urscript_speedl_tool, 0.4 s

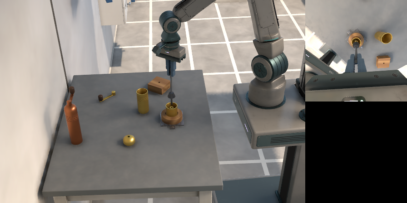R 28 937 1507, 0 100 1, -83 -1 56, 7. Base. Camera 1175, -3 58 81, 100 5 0

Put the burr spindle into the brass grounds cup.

speedl(in_tool([0.001, 0.001, 0.057, 0.00, 0.00, 0.00]), a=5)
rq_move(255)
set_base([0.000, 0.000, 0.000])
